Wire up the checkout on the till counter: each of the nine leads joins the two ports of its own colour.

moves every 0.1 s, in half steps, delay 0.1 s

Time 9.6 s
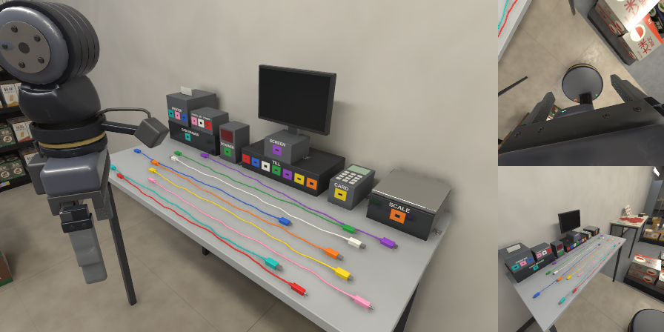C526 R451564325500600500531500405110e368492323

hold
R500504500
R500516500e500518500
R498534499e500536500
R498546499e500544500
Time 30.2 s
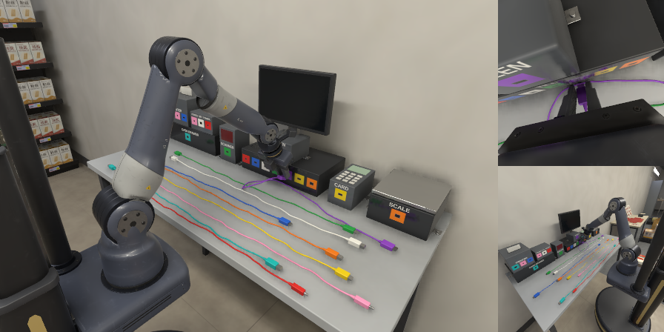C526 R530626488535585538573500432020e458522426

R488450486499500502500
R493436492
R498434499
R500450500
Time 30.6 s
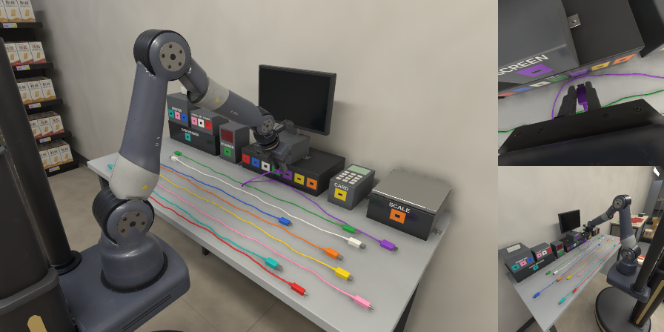C526 R527614485535586538573500432020e450517419

R500472500
R500488500
hold
hold
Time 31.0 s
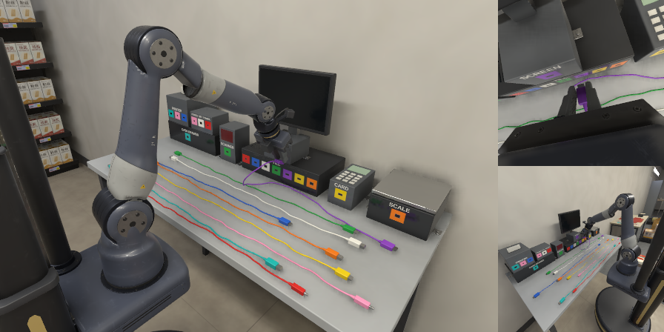C526 R527609485535586538573500432020e449517418

hold
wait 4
R498522496506500495500
R494544495513500490500
R492560494515500487500
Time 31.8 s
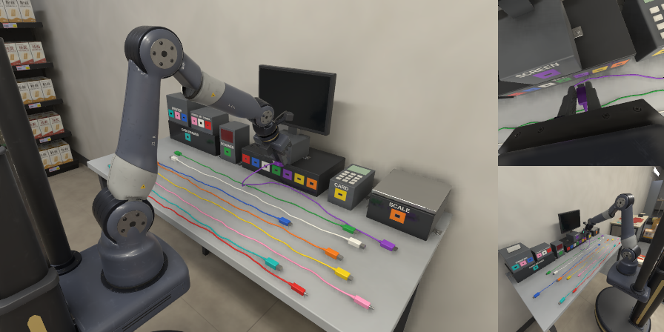C526 R527612485537584540573500432020e449517419

R492564494515500487500
R495554494511500488500
R498540493506500492500
R498534496
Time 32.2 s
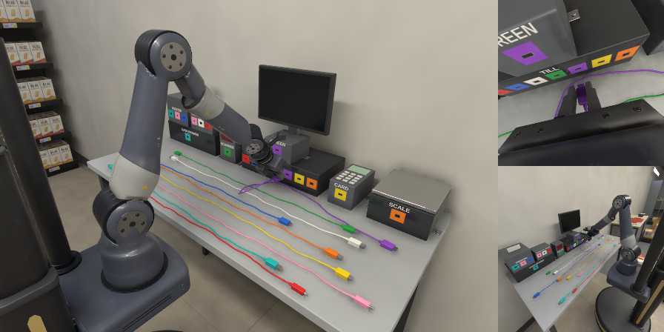C526 R526625484544576548573500432020e453519421

R501534498501500498500
R503532500
R501528498501500498511
R500516500
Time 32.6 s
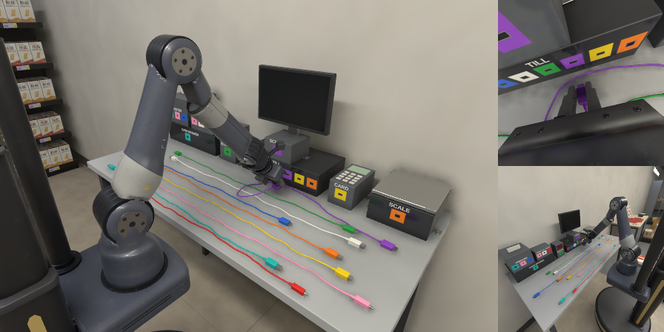C526 R526633484545575549573500432026e458522425

hold
hold
hold
hold
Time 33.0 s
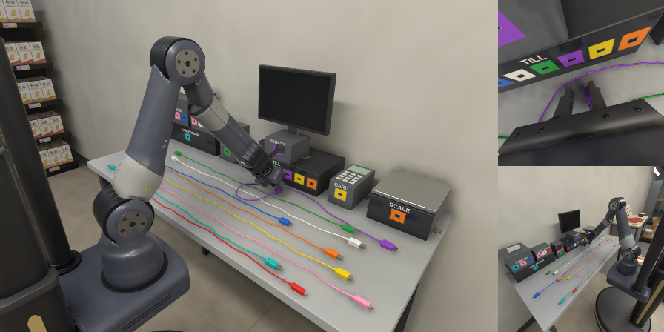C526 R526634484546574549573500432031e459522426

hold
R498490499
R498482499
R497480500500500503500
R498480496496500505500
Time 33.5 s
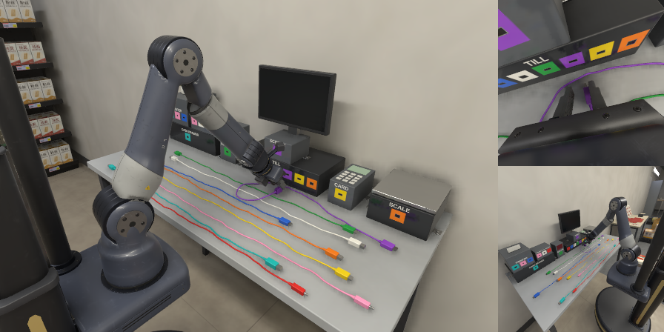C526 R526632484546574549573500432031e458522425

R500480490494500505500
R500480490494500505500
R497484488491500508500
R494492478486500515500
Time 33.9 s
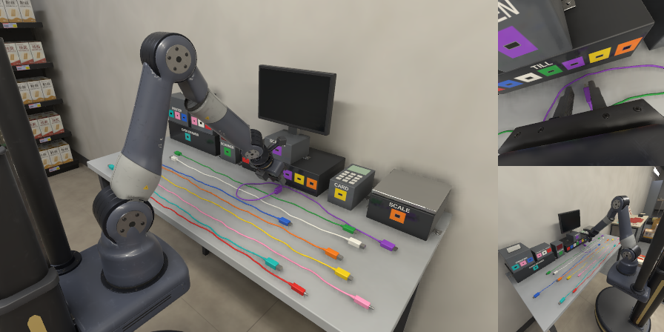C526 R526628483543578546574500432031e455520422

R494498468480500520500
R498502473483500515500
R499502484488502509500
hold
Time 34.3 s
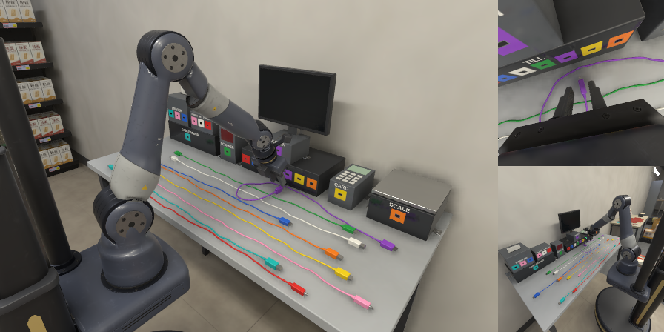C526 R525627478533587537574500432031e454519421

hold
R498498499
hold
hold
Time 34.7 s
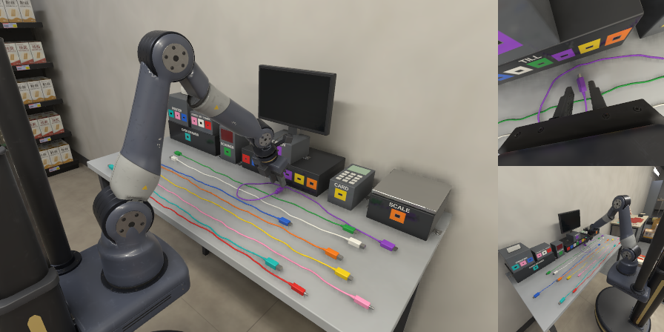C526 R525627477532588534573500432031e454519421

hold
hold
hold
hold
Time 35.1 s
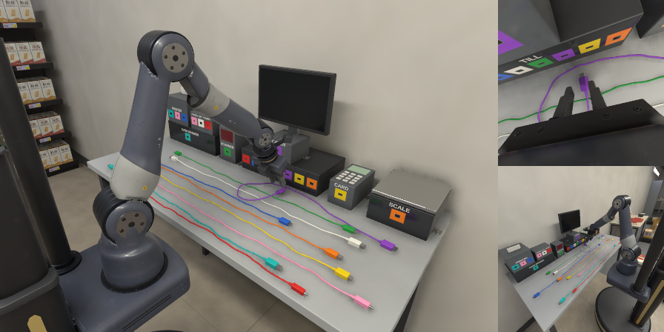C526 R525627477532588534573500432031e454519421

hold
hold
hold
R506512499490508490500
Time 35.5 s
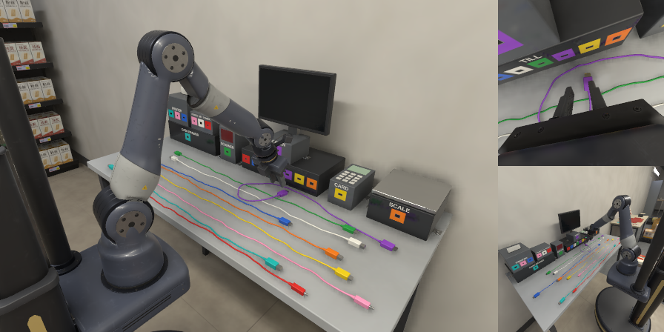C526 R525627477532588534573500432031e454519421

R511522498482514481500
R510526500479514479500
R508526499477512477500
R508522499484506485500
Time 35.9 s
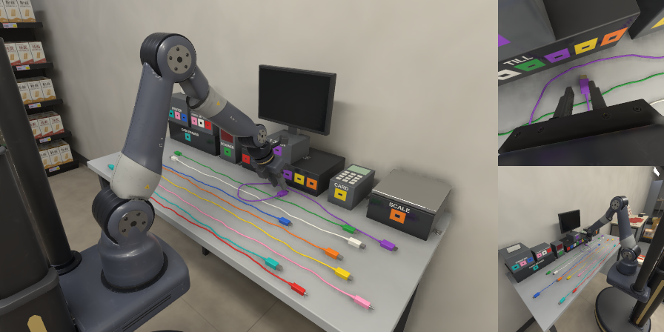C526 R526631477544587521567484427031e455521426

R508520496495502494469
R505512496
hold
hold
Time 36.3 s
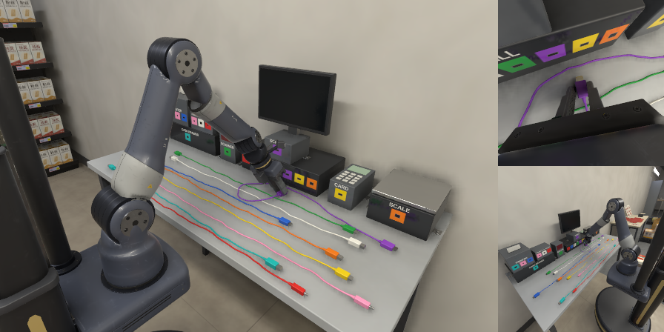C526 R528635477551585514563474427020e457523430

hold
hold
R498494496510500510500
R496484495520500520500
R498478493526500522500
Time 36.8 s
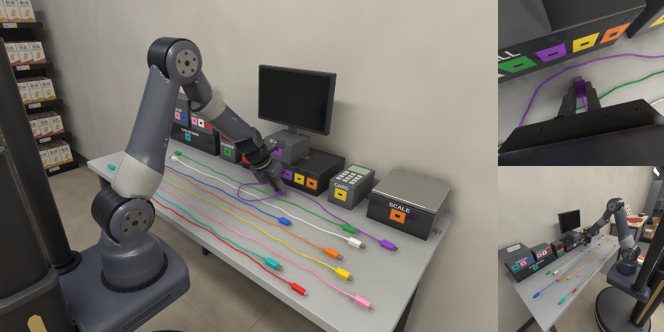C526 R528635477546587518564482425020e457522427

R496470495525500519500
R487442490516498512500
R476412489506492505500
R473404502502488501500
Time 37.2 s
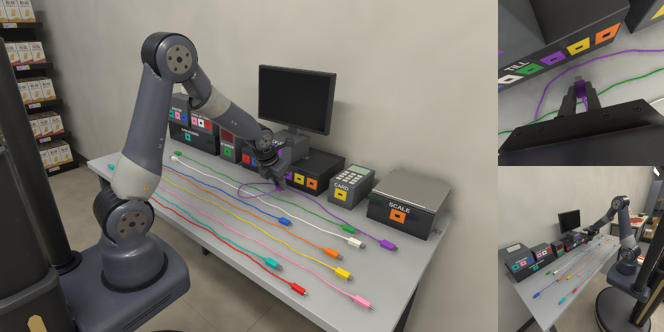C526 R526627475536588531566500425020e454519421

R483412519500486500500
R507444540500488500500
R527476551500492500500
R528496539
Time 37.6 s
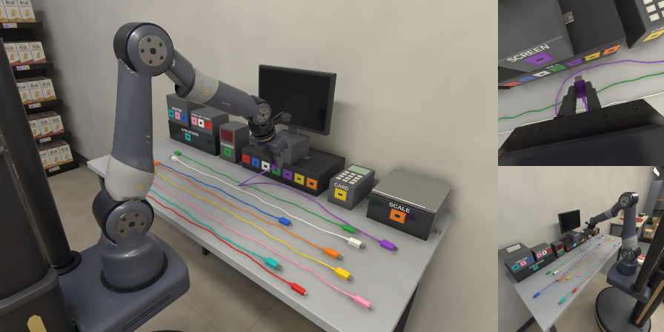C526 R523609479533588534572500431020e446516416

R516498522
R506498509
hold
hold
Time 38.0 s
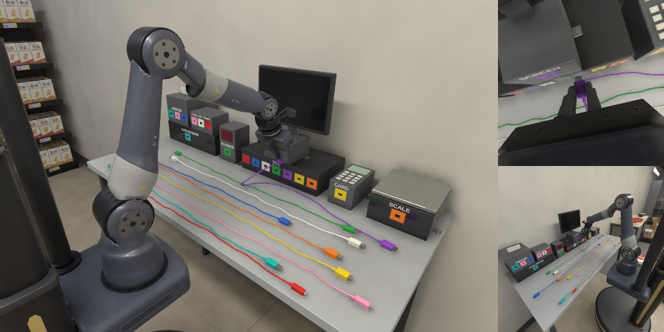C526 R527609485532588535573500432020e450517419

hold
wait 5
R500520497
R500542497500498500500
R501558498
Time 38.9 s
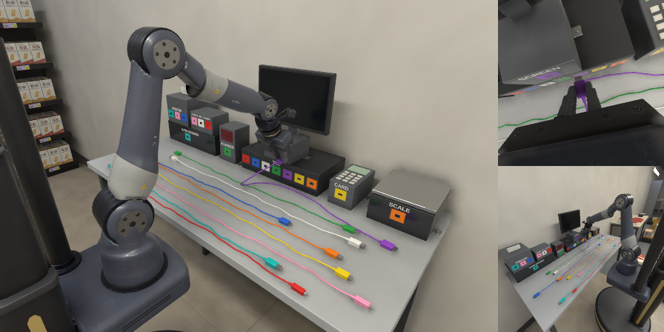C526 R527610485532588535573500432020e450518420

R501564498
R502556501
R503536502
R505518506
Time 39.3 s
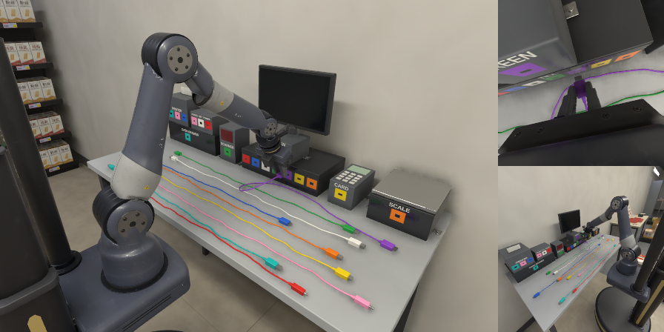C526 R528623486532588535574500433020e456521424

R510506510
R512500511
R510498510
R510498513
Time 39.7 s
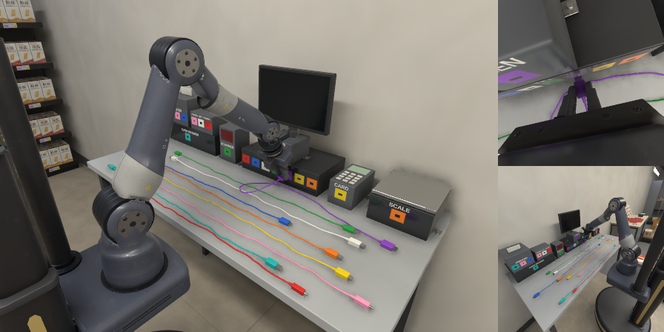C526 R530626488532588535574500433020e459523427

R515500517
R521500521
R527500528
R528500529
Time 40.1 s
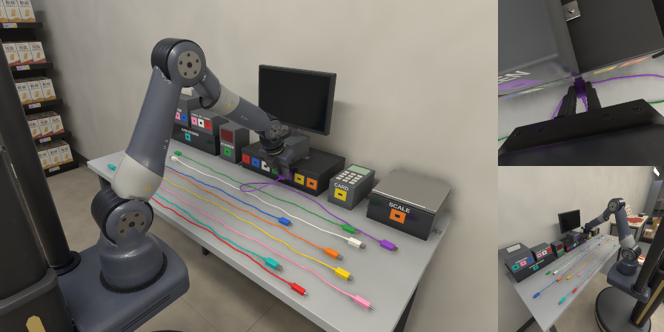C526 R530626488530589533574500433020e460524428

hold
R513500513
R510500507
R503500500
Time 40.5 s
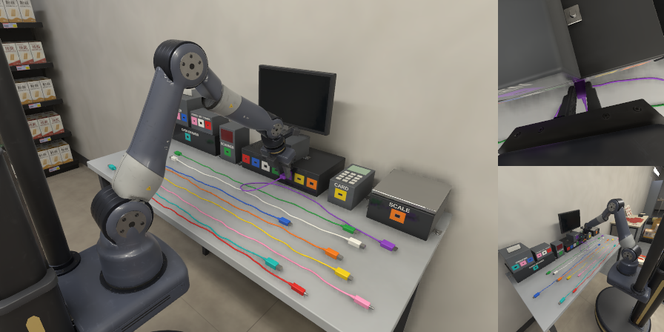C526 R532626490530589533574500433020e461524428

R496500495
R496500495
hold
R496498495
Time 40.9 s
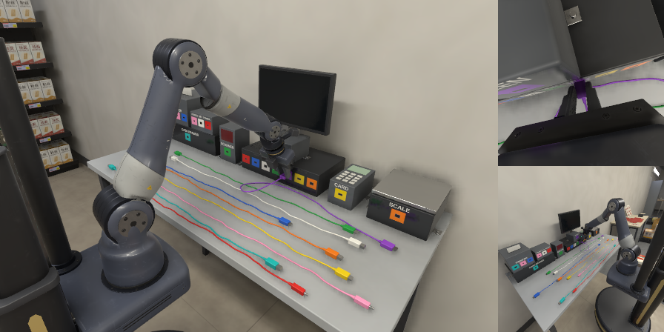C526 R532626490532588535574500433020e460523428

hold
R496498495500500500510
R498498496500500500506
R501498498500500500506
hold
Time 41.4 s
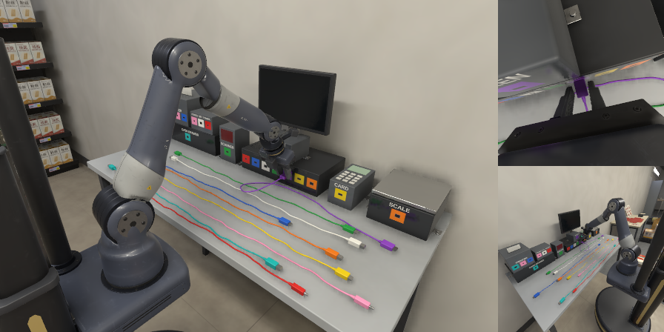C526 R531626489532588536574500433026e460523427

hold
hold
R498494496
R488476486
R480456470500504500500
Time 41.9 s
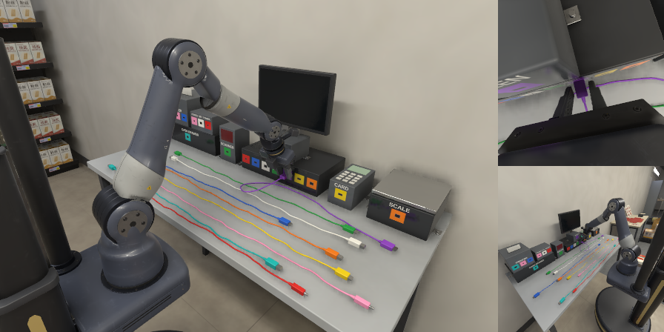C526 R531626489532588535574500433031e459523427

R482444444500516500500
R492446421499530502497
R509466409499544502500
R523484407498552499500
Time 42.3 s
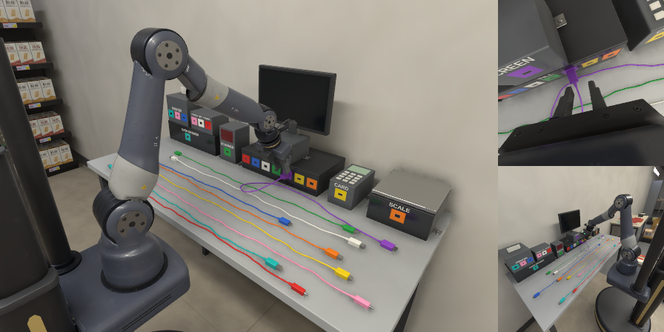C526 R529614476537588530562500422028e448516416

R537494412498556499500
R543500420499556502500
R553502430499556502500
R556504440498556499500
